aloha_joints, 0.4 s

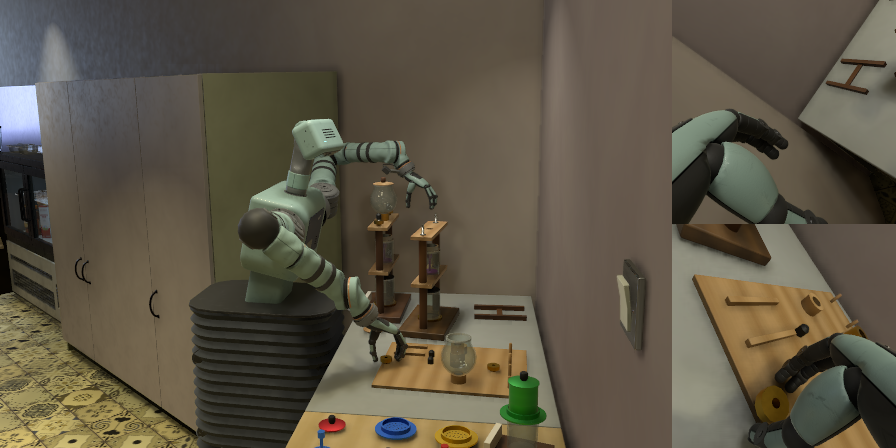R joints 56 109 -80 135 40 -25 66, 390 -338 24, 0 0 -100, 92 38 0, 42, tips 13 12 104, 18 67 105, 3 67 105. L joints 91 125 -61 130 126 -68 38, 412 358 284, 0 0 -100, -97 23 0, 69, tips 13 1 104, 18 -80 105, 3 -79 105. Torso joints 161. Base. Camera 626 -1990 697, -21 96 -20, 98 20 -3
[1.592, 2.187, -1.067, 2.261, 2.205, -1.182, 0.662, 0.85, 0.013, 0.001, 0.104, 0.018, -0.080, 0.105, 0.003, -0.079, 0.105, 0.975, 1.903, -1.389, 2.363, 0.701, -0.442, 1.156, 0.52, 0.013, 0.012, 0.104, 0.018, 0.067, 0.105, 0.003, 0.067, 0.105, 0.161, 0.000, 0.000, 0.000]

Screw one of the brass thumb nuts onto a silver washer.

[1.592, 2.187, -1.067, 2.261, 2.205, -1.182, 0.661, 0.85, 0.013, 0.001, 0.105, 0.018, -0.080, 0.105, 0.003, -0.079, 0.105, 0.973, 1.901, -1.389, 2.363, 0.696, -0.444, 1.161, 0.40, 0.013, 0.017, 0.104, 0.018, 0.062, 0.105, 0.003, 0.062, 0.105, 0.161, 0.000, 0.000, 0.000]
